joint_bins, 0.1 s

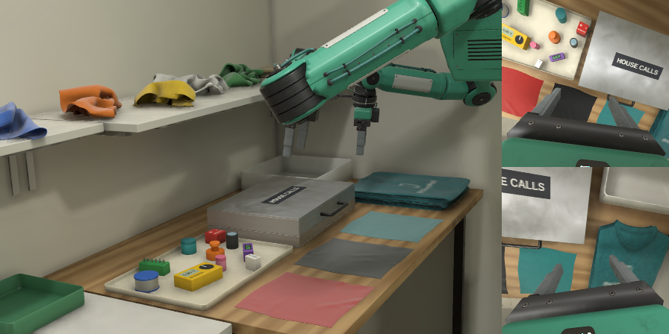R joints 5 46 -26 124 37 -100 31, 417 -315 191, 10 -8 -99, 16 -98 9, 91. L joints 58 28 -80 112 52 -93 79, 500 57 254, 18 -1 -98, -1 -100 1, 94. Torso joints 842. Base. Camera -29 1687 585, 36 -91 -21, -93 -36 -4

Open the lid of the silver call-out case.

128 127 119 131 115 131 124 195 126 130 124 133 112 132 132 206 128 128 128 128
